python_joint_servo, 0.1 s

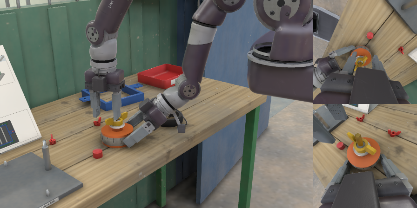R joints -35 53 68 45 0 -38 0, 485 110 821, 64 45 -62, 58 -82 0, 92. L joints -2 40 42 64 -1 33 107, 507 178 910, 1 1 -100, 97 25 1, 49. Torso joints 809. Base. Camera -71 905 1312, 46 -80 -38, -87 -50 -1
right.servo_j([-0.613, 0.932, 1.181, 0.785, -0.004, -0.655, 0.001])
right.gripper.move(0.092)
left.servo_j([-0.029, 0.706, 0.737, 1.110, -0.014, 0.578, 1.863])
left.gripper.move(0.049)
torso.move(0.809)
base.move(0.000, 0.000, 0.000)

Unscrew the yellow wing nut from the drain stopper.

right.servo_j([-0.614, 0.943, 1.172, 0.780, 0.001, -0.639, -0.005])
right.gripper.move(0.079)
left.servo_j([-0.076, 0.706, 0.730, 1.108, -0.011, 0.587, 1.758])
